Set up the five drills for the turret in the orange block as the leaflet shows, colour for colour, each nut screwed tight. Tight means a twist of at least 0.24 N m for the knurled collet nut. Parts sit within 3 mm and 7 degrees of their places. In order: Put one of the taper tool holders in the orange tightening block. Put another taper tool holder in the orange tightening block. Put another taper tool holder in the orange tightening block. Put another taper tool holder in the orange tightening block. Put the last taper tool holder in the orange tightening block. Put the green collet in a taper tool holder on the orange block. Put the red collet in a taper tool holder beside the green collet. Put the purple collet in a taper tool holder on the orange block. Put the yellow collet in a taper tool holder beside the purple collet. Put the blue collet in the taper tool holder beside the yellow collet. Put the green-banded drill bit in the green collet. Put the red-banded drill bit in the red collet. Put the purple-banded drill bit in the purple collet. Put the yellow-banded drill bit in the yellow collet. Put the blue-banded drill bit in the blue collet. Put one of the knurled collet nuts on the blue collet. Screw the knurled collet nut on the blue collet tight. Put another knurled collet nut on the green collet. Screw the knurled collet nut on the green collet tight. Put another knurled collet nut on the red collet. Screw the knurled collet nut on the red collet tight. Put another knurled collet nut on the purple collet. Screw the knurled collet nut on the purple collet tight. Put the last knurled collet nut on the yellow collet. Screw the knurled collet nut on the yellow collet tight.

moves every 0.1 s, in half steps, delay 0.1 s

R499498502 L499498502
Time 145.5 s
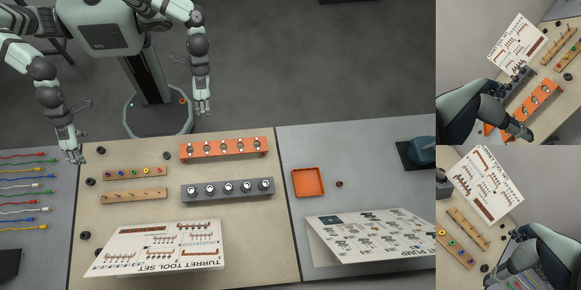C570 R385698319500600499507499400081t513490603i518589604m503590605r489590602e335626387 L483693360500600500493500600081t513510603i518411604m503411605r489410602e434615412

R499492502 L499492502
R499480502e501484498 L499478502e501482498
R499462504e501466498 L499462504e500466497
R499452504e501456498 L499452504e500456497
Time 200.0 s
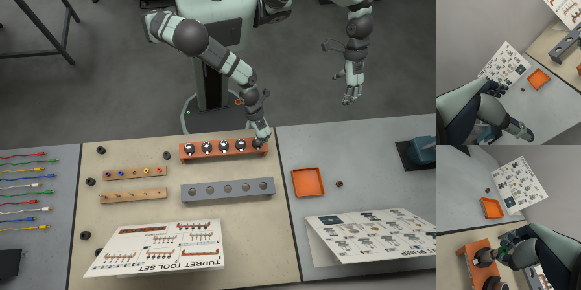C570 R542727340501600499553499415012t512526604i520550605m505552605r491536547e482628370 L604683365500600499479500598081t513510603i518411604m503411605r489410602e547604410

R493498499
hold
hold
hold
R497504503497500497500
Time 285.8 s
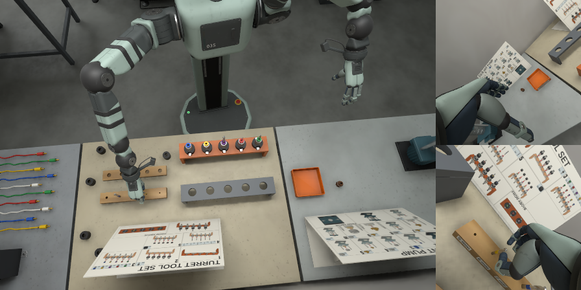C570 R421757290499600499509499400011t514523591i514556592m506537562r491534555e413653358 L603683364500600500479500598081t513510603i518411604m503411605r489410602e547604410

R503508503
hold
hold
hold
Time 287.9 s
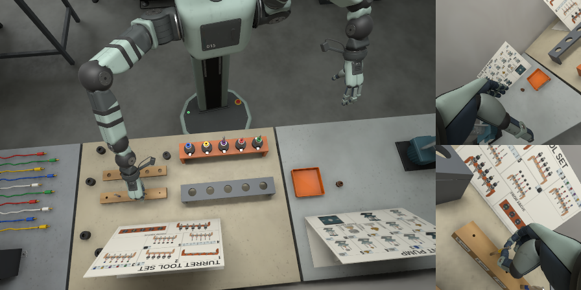C570 R422753290499600499509499400000t515530590i516544592m506537557r491534552e412652359 L603683364500600500479500598081t513510603i518411604m503411605r489410602e547604410

R564432545502492501500
R585434558502490501500
R598438567500488500500
R600442572500486500500
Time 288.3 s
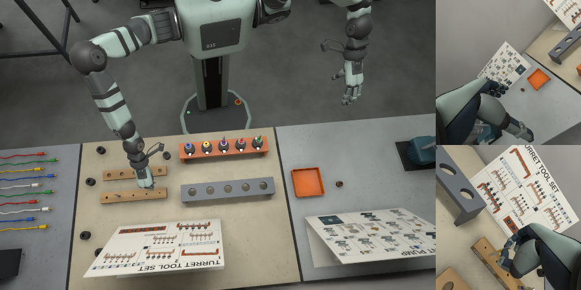C570 R436740299499600499515499401000t515530590i516544592m506537557r491535550e412638364 L603683365500600500479500598081t513510603i518411604m503411605r489410602e547604410

R600446572500484500500
R598448570502484501500e536450516
R600448572502486501500
R601448573500486500500
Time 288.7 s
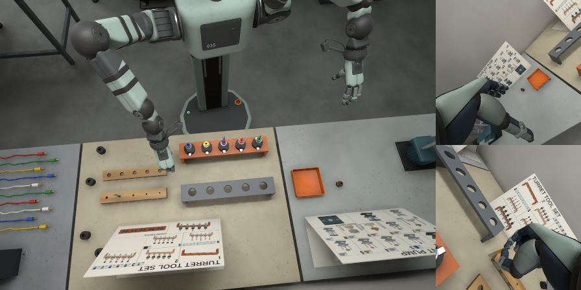C570 R457729314499600499525499403000t515530590i516544592m506537557r491535550e418626369 L603683365500600500479500598081t513510603i518411604m503411605r489410602e547604410

R601452573500486500500
R601458573501488498500
R589470565503492500500
R576484553500494500500
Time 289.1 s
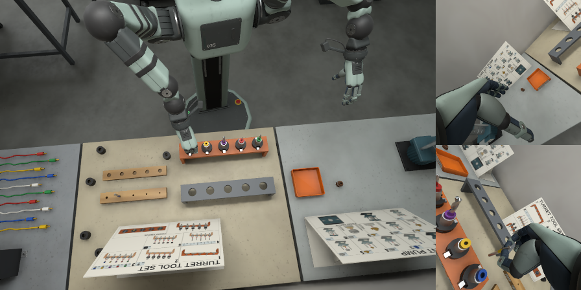C570 R478719328500600499534499406000t515530590i516544592m506537557r491535550e431616373 L603683365500600500479500598081t513510603i518411604m503411605r489410602e547604410

R548508534500496500500
R524524518
R506520508
hold
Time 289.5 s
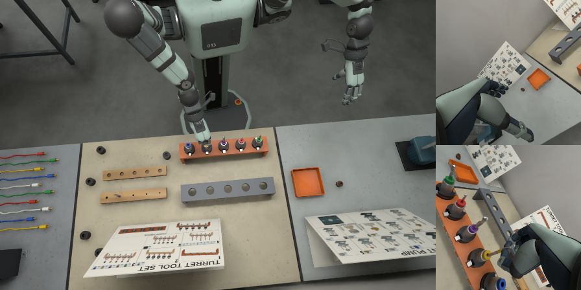C570 R487721335500600499536499407000t515530590i516544592m506537557r491535550e444613373 L604683365500600500479500598081t513510603i518411604m503411605r489410602e547604410

hold
hold
hold
hold
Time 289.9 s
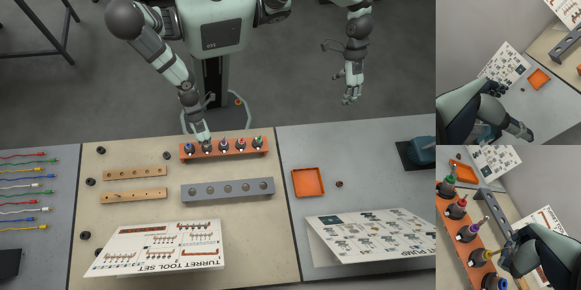C570 R487722335500600499536499407000t515530590i516544592m506537557r491535550e444614372 L603683365500600500479500598081t513510603i518411604m503411605r489410602e547604410

R498500499
hold
hold
hold
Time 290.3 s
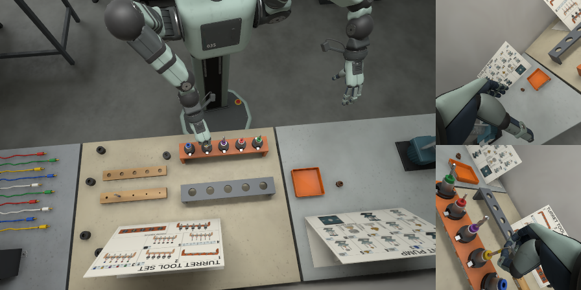C570 R487722334500600499536499407000t515530590i516544592m506537557r491535550e444614372 L603683364500600500479500598081t513510603i518411604m503411605r489410602e547604410

R497498503493500496500
R495498503487500494500
R496502502490500494500
R499504502
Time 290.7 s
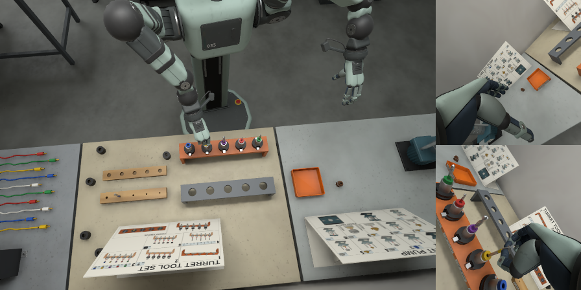C570 R487722335503600494536493407000t515530590i516544592m506537557r491535550e444614372 L603683365500600500479500598081t513510603i518411604m503411605r489410602e547604410

R499506502
R499508502
R500510503
R500512503
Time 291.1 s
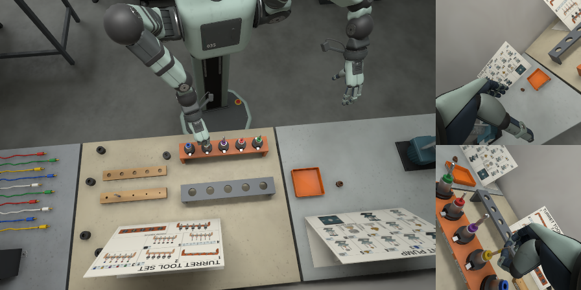C570 R487724334503600493536492407000t515530590i516544592m506537557r491535550e443616370 L603683365500600500479500598081t513510603i518411604m503411605r489410602e547604410

R500516503
R499518502
R499520502
R499520502
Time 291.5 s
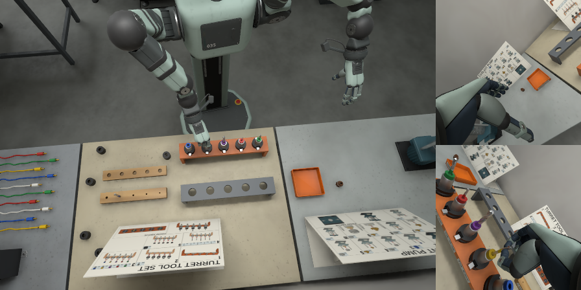C570 R487727334504600493536492407000t515530590i516544592m506537557r491535550e445618368 L603683365500600500479500598081t513510603i518411604m503411605r489410602e547604410

R499518502
R499514502
R500508503
R500502503
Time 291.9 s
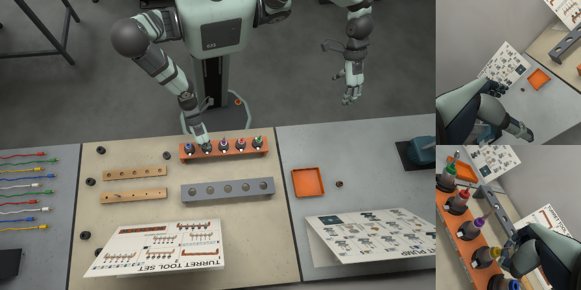C570 R487731334503600493536492407000t515530590i516544592m506537557r491535550e446621365 L603683365500600500479500598081t513510603i518411604m503411605r489410602e547604410

hold
hold
R499500502
Rt500502499
